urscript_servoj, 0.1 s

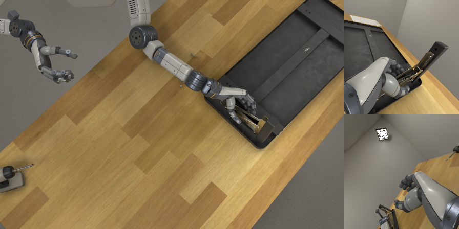R joints 56 53 -53 129 -159 33 -36, 466 -1 308, 22 98 0, 98 -22 0, 40, tips 15 19 124, 21 74 125, 4 75 126, -12 75 122, -28 77 109. L joints 54 1 54 61 -74 -42 106, 578 552 74, 73 38 -56, 47 -88 1, 44, tips 15 -18 124, 21 -77 126, 4 -78 125, -12 -77 122, -27 -80 109. Torso joints 601. Camera 956 315 1205, -33 -2 -94, 4 100 -3
servoj([0.9811, 0.9251, -0.9308, 2.2585, -2.7780, 0.5769, -0.6281]) # right
rq_move(148) # right
set_thumb([0.015, 0.019, 0.124]) # right
set_index([0.021, 0.074, 0.125]) # right
set_middle([0.004, 0.075, 0.126]) # right
set_ring([-0.012, 0.075, 0.122]) # right
set_little([-0.028, 0.077, 0.109]) # right
servoj([0.9421, 0.0126, 0.9339, 1.0601, -1.2905, -0.7363, 1.8502]) # left
rq_move(137) # left
set_thumb([0.015, -0.018, 0.124]) # left
set_index([0.021, -0.077, 0.126]) # left
set_middle([0.004, -0.078, 0.125]) # left
set_ring([-0.012, -0.077, 0.122]) # left
set_little([-0.027, -0.080, 0.109]) # left
set_torso([0.601])

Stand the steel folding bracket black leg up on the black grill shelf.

set_middle([0.003, 0.074, 0.125]) # right
servoj([0.9423, 0.0133, 0.9331, 1.0592, -1.2912, -0.7364, 1.8512]) # left
rq_move(158) # left
set_thumb([0.015, -0.022, 0.124]) # left
set_index([0.021, -0.072, 0.126]) # left
set_middle([0.004, -0.073, 0.125]) # left
set_ring([-0.012, -0.072, 0.122]) # left
set_little([-0.027, -0.077, 0.109]) # left
